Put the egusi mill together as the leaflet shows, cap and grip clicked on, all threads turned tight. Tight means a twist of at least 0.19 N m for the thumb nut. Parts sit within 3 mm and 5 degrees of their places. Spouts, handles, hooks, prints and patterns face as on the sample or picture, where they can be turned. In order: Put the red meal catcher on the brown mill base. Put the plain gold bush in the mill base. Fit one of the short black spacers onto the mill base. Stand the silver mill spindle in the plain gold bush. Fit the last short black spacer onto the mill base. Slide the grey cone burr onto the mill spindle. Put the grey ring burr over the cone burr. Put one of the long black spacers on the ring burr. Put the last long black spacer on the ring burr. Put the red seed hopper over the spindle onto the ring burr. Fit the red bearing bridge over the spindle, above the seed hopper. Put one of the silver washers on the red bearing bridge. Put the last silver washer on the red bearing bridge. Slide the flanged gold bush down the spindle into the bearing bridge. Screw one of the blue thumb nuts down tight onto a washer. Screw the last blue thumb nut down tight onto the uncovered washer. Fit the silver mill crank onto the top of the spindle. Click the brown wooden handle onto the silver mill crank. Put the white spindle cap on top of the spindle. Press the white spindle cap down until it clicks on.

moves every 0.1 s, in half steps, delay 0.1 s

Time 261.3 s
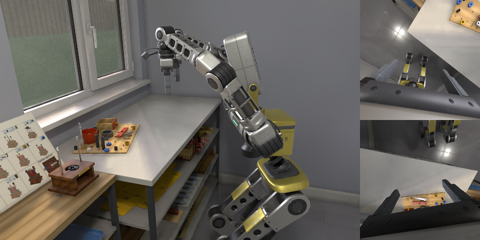C519 R495571621500600500506500400110e554548648 L487566540500600500494500600110e536545500

hold
R500496500 L500496500
R500486500e500486500 L500484500e500486500
R500470500e500468500 L500472500e501468498
R500458500e500458500 L500458500e500458500
R500450500e499454496 L500448500e503456511
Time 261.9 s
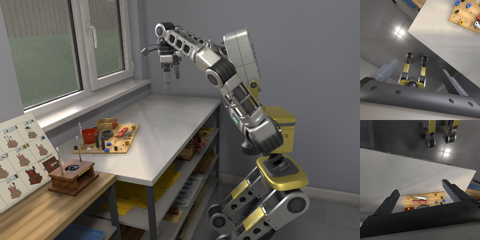C519 R495565621500600500506500400110e554542648 L487560540500600500494500600110e535540500

R500450500e499456496 L500450500e505456512
R500454500e499458497 L500454500e507456511
R500458500e498460499 L500458500e503458503
R500462500e499460502 L499462502e499460497
R500460500e500460500 L500462500e499460497
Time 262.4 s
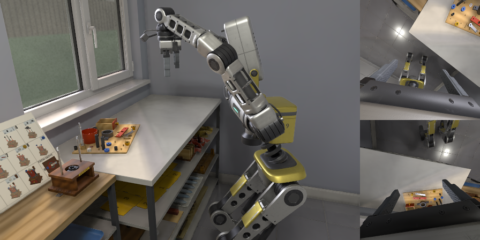C519 R495553621500600500506500400110e554533647 L487548540500600500494500600110e537530502

R500462500e500460500 L500462500e497462495
R500462500e500460500 L500460500e499460497
R500460500e500460500 L498460499e500460500
R500464500e501462503 L500464500e495462490
R500478500e502468507 L500476500e495466484
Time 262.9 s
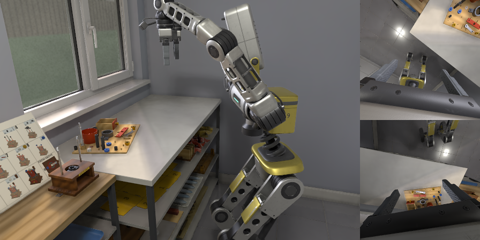C519 R495541621500600500506500400110e554520647 L487536540500600500494500600110e536517501

R500492500
hold
hold
hold
hold
hold
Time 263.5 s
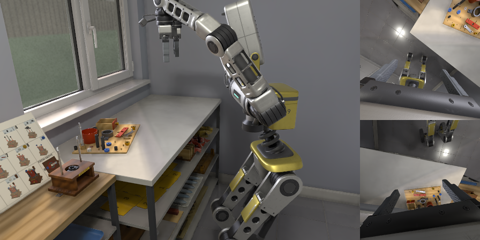C519 R495541621500600500506500400110e554518648 L487535540500600500494500600110e535515500

B501500505
B503500513
B506500523
R497500497 B508500531
B510500539
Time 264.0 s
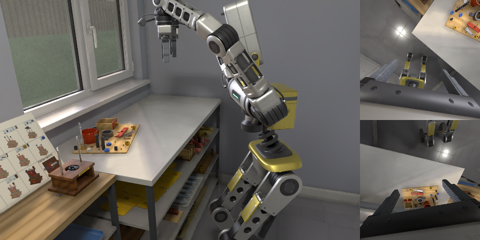C519 R489541615500600500513500401110e545518645 L485535534500600500487500599110e536515496

L501500498 B511501547
B513501554
B515501560
B516501566
B517501571
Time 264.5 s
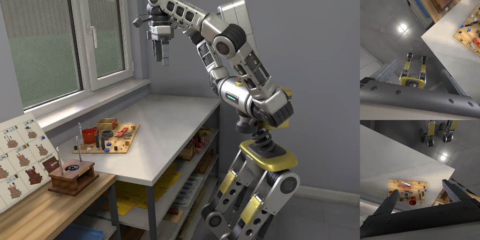C519 R470541591500600500533500406110e519518633 L484535511500600500467500594110e542515485

B518501575
L501500498 B519501577
R499500497 L501500498 B520501579
B520502581
B520502582
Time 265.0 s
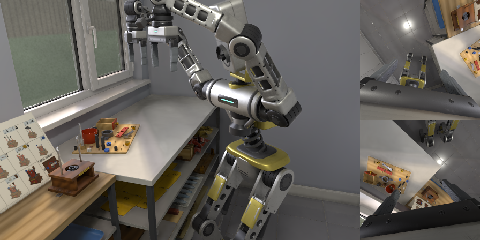C519 R452541552500600500560500420110e487518607 L489535480500600500440500580110e553515472

B519502580
B519501578
B518501575
B517501572
B516501567
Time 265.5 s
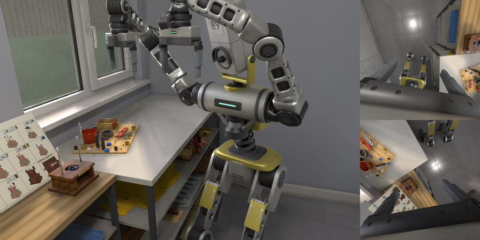C519 R447541514500600500579500438110e468518580 L502535455500600500421500562110e564515465

B515501562
R499500502 B514501556
B512501549
B510500541
L499500502 B508500533
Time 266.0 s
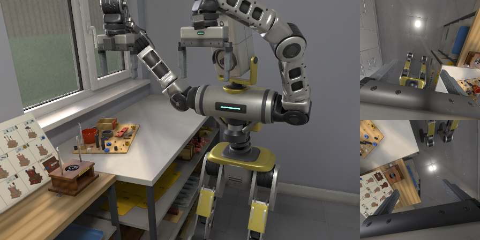C519 R451541484500600500590500457110e457518550 L518535437500600500410500543110e576515460

R499500504 B506500524
L497500501 B504500516
hold
R499500502 B496500502
B486500500
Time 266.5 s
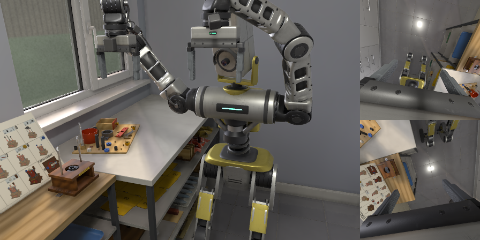C519 R453541475500600500593500463110e454518540 L523536433500600500407500537110e580515460

B475500500
B464500500
B454500500
B446500500
B440500500
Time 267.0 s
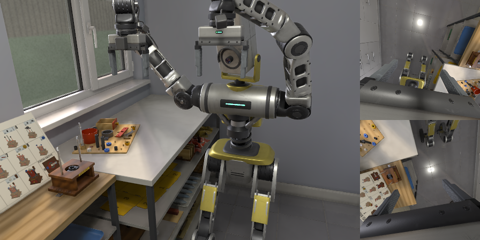C519 R460541492500600500593500463110e460518554 L529536450500600500407500537110e586515474

B437500500
B435500500
B435500500
B438500500
B443500500
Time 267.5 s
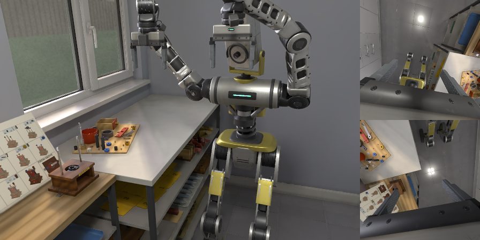C519 R473540525500600500593500463110e473518586 L542535483500600500407500537110e599515506

B449500500
B457500500
B467500500
R499500497 B477500500
B488500500
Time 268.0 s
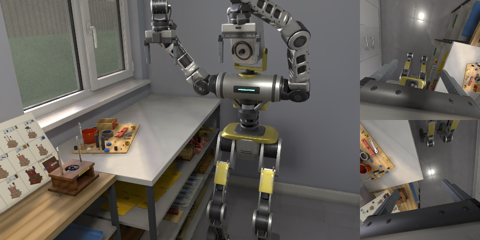C519 R482540548500600500593500463110e483518613 L552535506500600500407500537110e609515532

hold
hold
hold
hold
hold
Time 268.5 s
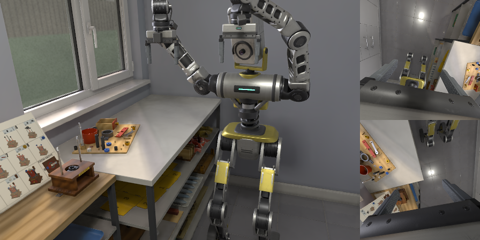C519 R482540548500600500593500463110e483518613 L552535506500600500407500537110e609515533

hold
hold
hold
R499496504499502497500
R498492508495506496500
R496488511490512493500
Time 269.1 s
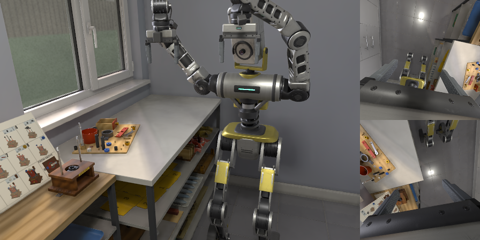C519 R482540549501600499592499462110e483518614 L552535506500600500407500537110e610515533

R496484518487516488500
R495478522486518485500
R493474527483522482500
R494472532480524477500
R494468538477526472500
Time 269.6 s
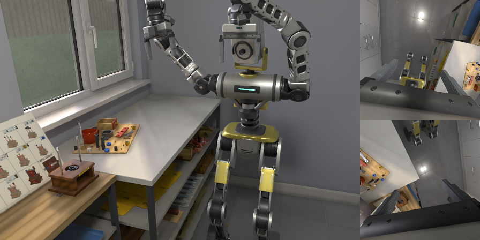C519 R481534555513598484583480448110e481521621 L552535506500600500407500537110e609515533

R495466542477526467500
R494464546477526461500
R493462548476526457500
R493460555476524450500
R496460560477520447500
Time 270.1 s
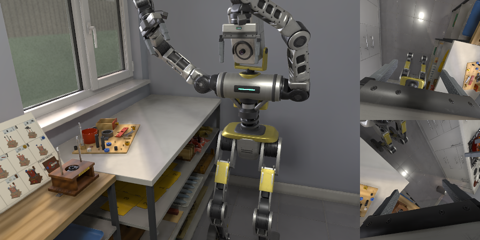C519 R480524567538581456554442439110e475532635 L552535507500600500407500537110e610515533

R494460565478516443500
R493462569481510440500
R492464571482502436500e474578517
R494468573485492434500e472578504
R491470577489482436500e474584490
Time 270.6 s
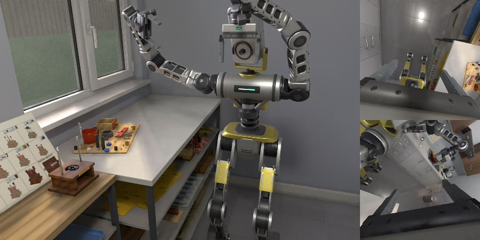C519 R478514586569539439505414450110e467552643 L552535507500600500407500537110e610515533

R487476580493474437500e469582471
R485480579495464442500
R484484577500454448500
R479490573504446455500e475556431 Le502500501
R477494572505438464500e476546415
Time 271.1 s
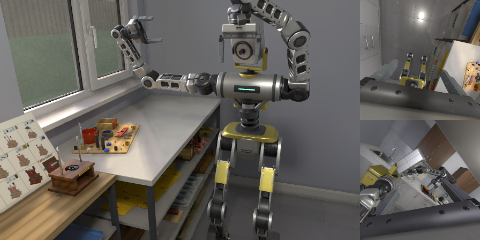C519 R474508608594491466473418449110e460573635 L552535507500600500407500537110e609515533

R475496566508432475500e483530409
R472498556509428486500e489516402
R474500561504424501500e494496400
R485516596486420519500e500484406
R490544631466422529500e504484426
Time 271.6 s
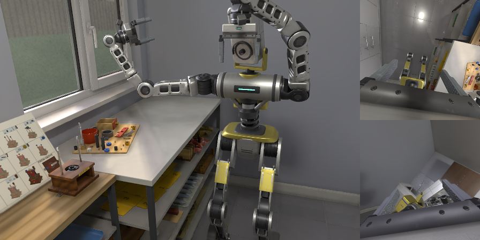C519 R467509630591483538511422439110e456579605 L552535506500600500407500537110e609515533

R481570639454428534500e506484447
R467588624451434537500e506484456
R452598598450438539500e509484457
R441602574453442542500e508478461
R434600550456448545500e510478463
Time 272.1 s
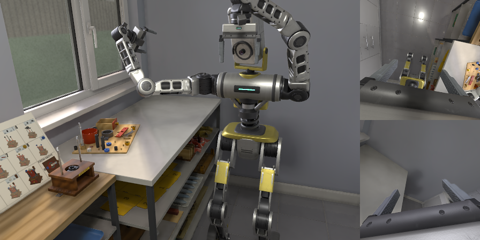C519 R458529658554531578558419492110e457575594 L552535507500600500407500537110e609515533

R429596532457454543500
R428592517454454538500
R427594506449452530500
R430592495447450521500
R438582485452450514500
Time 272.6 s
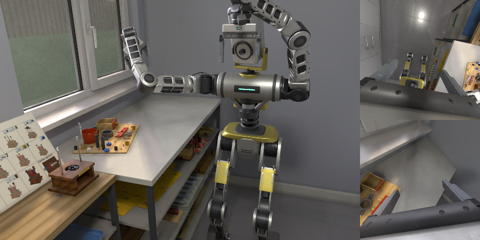C519 R439555664501576565571454553110e461567585 L552535506500600500407500537110e609515533

R445570476458454514500
R451556470464460516500
R458544468470466516500
R463534470477472514500e513468492
R470526474481478513500e509474497
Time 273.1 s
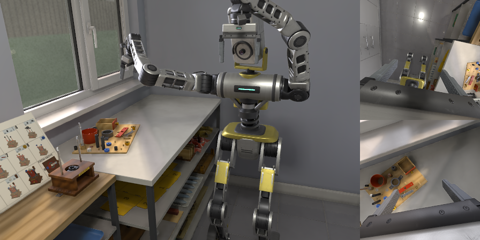C519 R425572657470591529548488587110e464557582 L552535507500600500407500537110e610515533

R478516476484482510500e507482498
R486510483489488507500e504486499
R492506491494494505500e503494499
R497502497e503496499
hold
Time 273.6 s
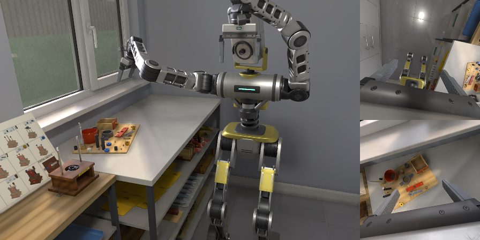C519 R420575652461591516537500593110e466553581 L552535507500600500407500537110e610515533

R500500500
hold
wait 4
R497510501501498498460
R492522504499496497460
R486542510497494495460
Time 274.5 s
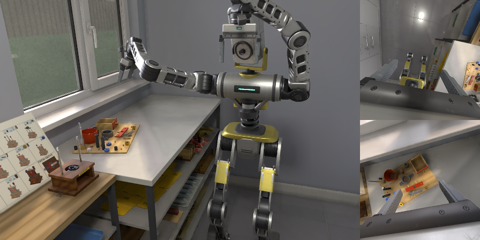C519 R420577652461591515536500593080e466552581 L552535507500600500407500537110e609515533

R481562515499490491460
R475578519499488489473
R471588518497486489500
R471592520498486487500
R473590521498486487500
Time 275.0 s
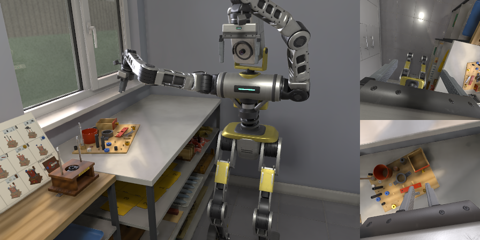C519 R413596657469594510526499597028e462557587 L552535507500600500407500537110e609515533

R473590521497486489500
R473590521497486489500
R473590521498486487500
R473588521498486487500
R473580519497488491500
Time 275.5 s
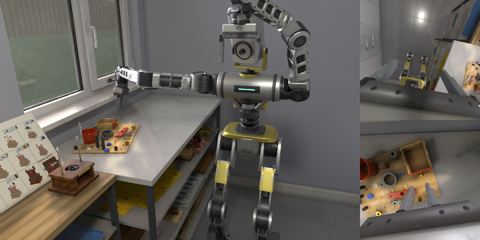C519 R405624663481598503511499599028e457567602 L552535507500600500407500537110e610515533

R478568516498490493500
R486548512500492494500
R491528508499496496500
R495512503
R499502502500500500500
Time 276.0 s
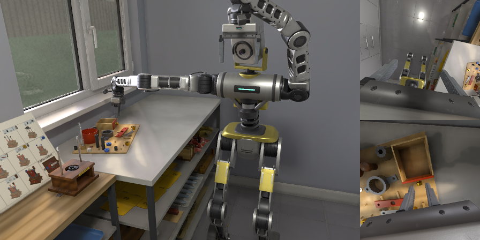C519 R401635666486599501506500600028e456571611 L552535507500600500407500537110e609515533

hold
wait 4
R499508497
R497518495500498500500
R495534494
R497548495
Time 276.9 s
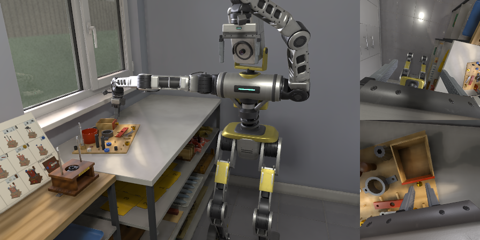C519 R401638665486599501505500600028e456572612 L552535507500600500407500537110e609515533

R499550497
R500544500
R499530502
R500518500
R496510499
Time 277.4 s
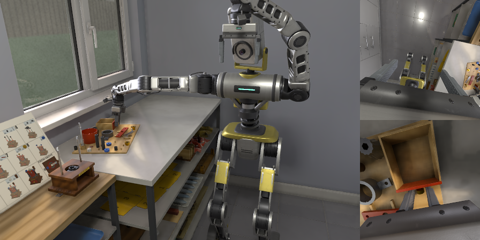C519 R400649665486599501505500600028e456575614 L552535507500600500407500537110e609515533

R493504502
hold
R498498499
hold
R500500500500500500472
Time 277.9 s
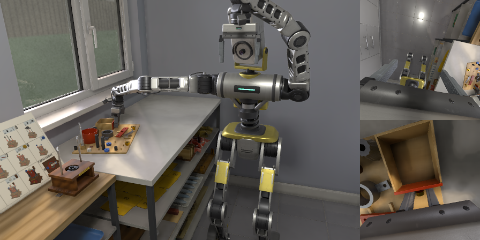C519 R399650665486599501505500600028e456576615 L552535507500600500407500537110e609515533

hold
hold
hold
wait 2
R500488500
R501474498
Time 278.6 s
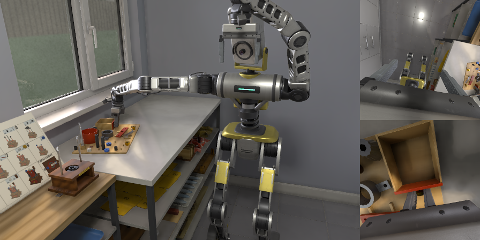C519 R399649665486599501505500600017e456575615 L552535507500600500407500537110e609515533

R502450492499502502500
R505432483499506502500e499482462
R519438454500512500500
R532454426501520498500
R536466411500524500500
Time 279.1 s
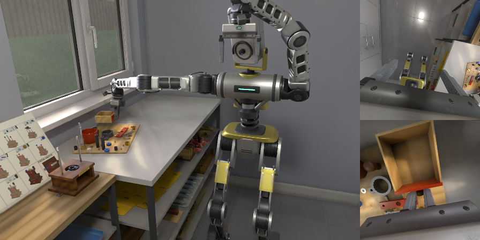C519 R402636658486599502512500599017e456571605 L552535507500600500407500537110e609515533

R540472408500526500500
R541472408501526498500
R542472406499526497500
R542474406498526499500
R541474408500526500500
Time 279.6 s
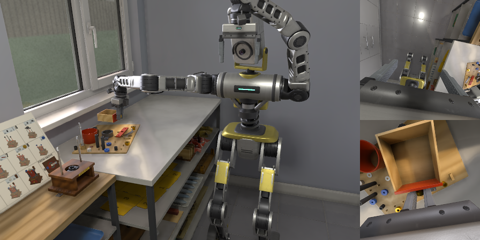C519 R414627630486599505538500593017e467565572 L552535507500600500407500537110e609515533

R540474408501526498500
R540474408501526498500
R541472410500526500500
R541472410500526500500
R540472408499524497500
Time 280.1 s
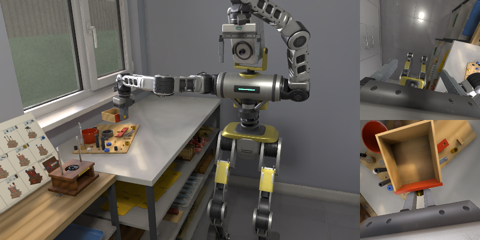C519 R424620608488599508557500582017e481563555 L552535507500600500407500537110e609515533

R540472408501524498500
R539474410500526500500
R541474410500526500500
R541472410500526500500
R539472410500526500500
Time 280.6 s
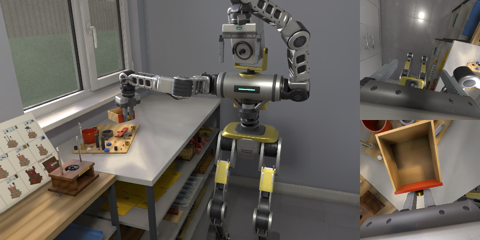C519 R435612583491599511575500566017e502564543 L552535507500600500407500537110e609515533

R535474417498524499500
R532478426498520499500
R523484448500514500500
R514490469500510500500
R507496485
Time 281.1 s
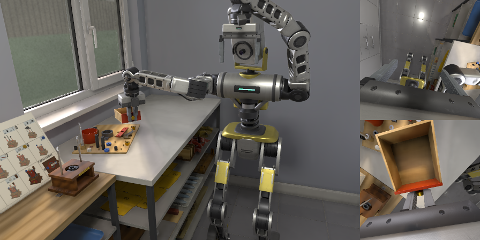C519 R444607564493599513586500551017e516564538 L552535506500600500407500537110e609515533

hold
hold
hold
B505500500
B516500501
B532500502
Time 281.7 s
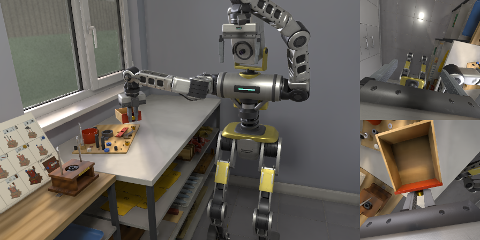C519 R444606562493599512587500550017e516564535 L552535506500600500407500537110e609515531

B545500502
B551500502
B548500502
B539500502
B525500501
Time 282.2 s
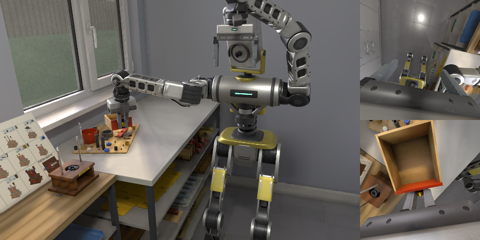C519 R435607537493599512586500550017e507564512 L543536482500600500407500536110e600515508

hold
hold
hold
hold
hold
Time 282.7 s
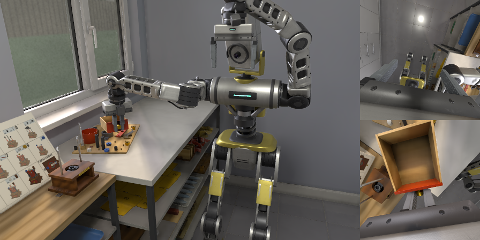C519 R434606534493599512586500551017e506564510 L542535479500600500407500536110e599515506

hold
hold
hold
R501500504
R500498508
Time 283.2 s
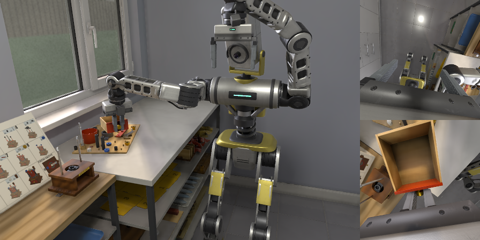C519 R434606534493599512586500551017e506564510 L542535479500600500407500536110e599515506

R500498508
R500498508500502500500
hold
hold
hold
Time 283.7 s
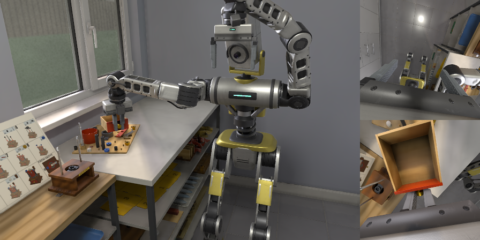C519 R434606536493599512587500550017e506564510 L542535479500600500407500536110e599515506

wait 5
R500506492500496500500
R502516480500492500500
R502532459502486501500
R502544440502480501500
R504554428500474500500
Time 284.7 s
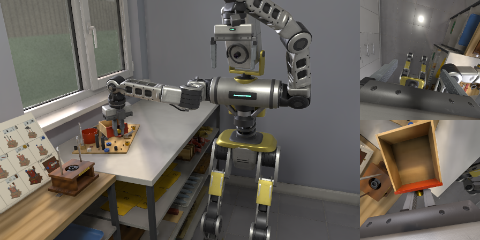C519 R434611529492599512582500557017e508566509 L542535479500600500407500536110e599515506

R504560422500472500500
R505562418499470502500
R505562418499470502500
R505562418500472500500
R503562417500472500500
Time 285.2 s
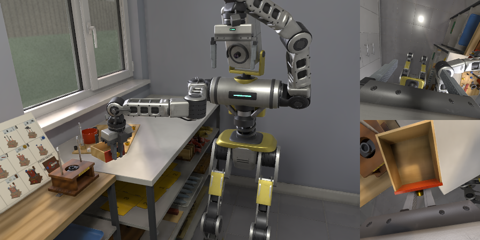C519 R435630505489599510562499578017e513577508 L542535479500600500407500536110e599515506

R500564420499472502500
R499562429499474502500
R487558454500482500500
R474550483500490500500
R470530503
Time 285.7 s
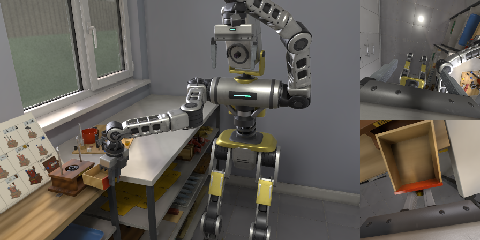C519 R433646490488599508545499589017e508585509 L542535479500600500407500536110e599515506

R472510508
R478500504
R484500499
R486498498
R489498501499498502500
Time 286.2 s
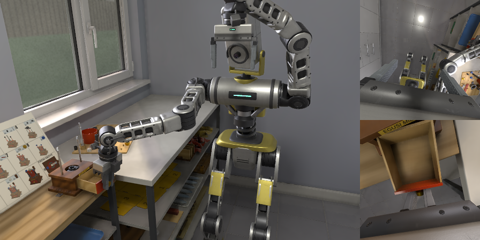C519 R428648491487599507545499589017e503586510 L542535479500600500407500536110e599515506

R492498506499492502500
R494498511500488500500
R496500513500490500500
R496500511500492500500
hold
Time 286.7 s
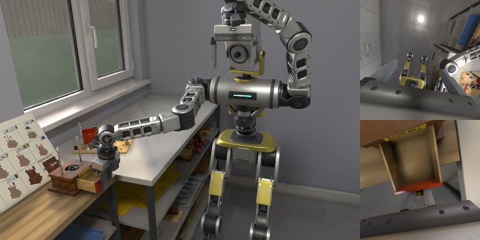C519 R426648493486599506538500592017e502586511 L542535479500600500407500536110e599515506

R499498502500498500500
hold
hold
hold
R492500506500498500500
R483502514500496500500
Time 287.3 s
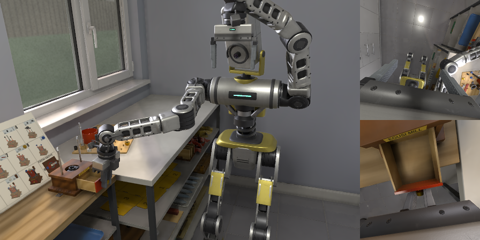C519 R426648493487599506537500593017e502586511 L542535479500600500407500536110e599515506

R471504518500496500500
R462502522500496500500
R456500520
R457500518
R457500516
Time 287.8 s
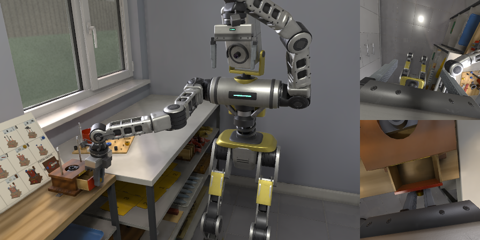C519 R416648498487599505534500594017e494586513 L542535479500600500407500536110e599515506

R459500516
R466500514
R474500511
R481500507
R486500504
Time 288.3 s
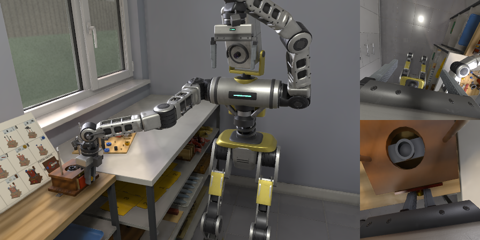C519 R407648502487599505534500594017e483586518 L542535479500600500407500536110e599515506

R493500502
hold
hold
R500500500500500500511
hold
hold
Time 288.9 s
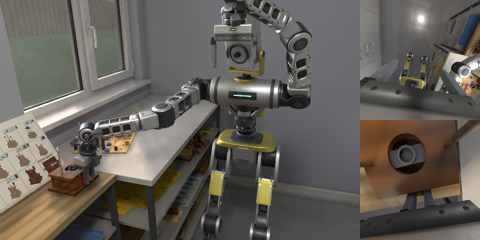C519 R405649502487599505534500594028e482586519 L542535479500600500407500536110e599515506

hold
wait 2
R505498497
R509494497
R508484496
R503470499
